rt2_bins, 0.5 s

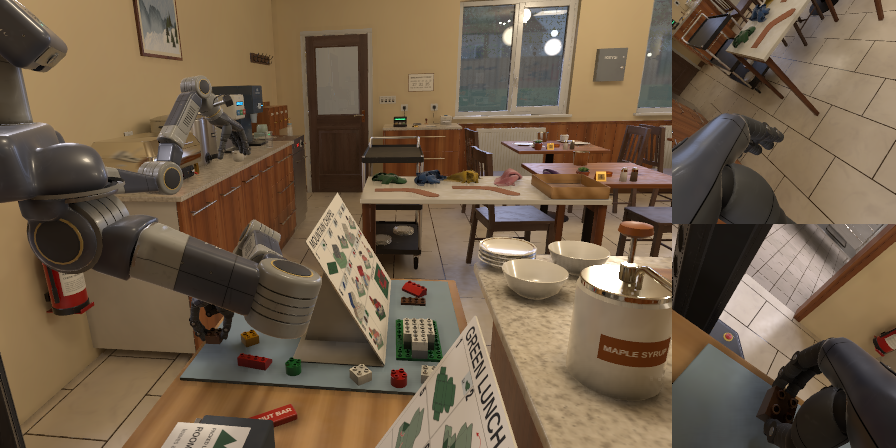R 306 -58 52, 1 0 -100, -72 69 -1, 26, tips 15 27 124, 23 67 125, 6 67 125, -10 42 56, -22 42 51. L 620 471 356, 0 0 -100, -94 -34 0, 96, tips 15 12 123, 21 -106 124, 4 -106 125, -13 -107 122, -28 -104 102. Base. Camera 15 -914 548, 56 77 -29, 80 -60 -3

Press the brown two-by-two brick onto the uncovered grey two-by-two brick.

0 132 83 173 133 117 55 227 128 128 128 128 128 128 128 128 128 128 128 128 128 128 128 128 128 128 128 128 128 0 128 128 128 128 128 128 128 128 128 128 128 128 128 128 128 128 128 128
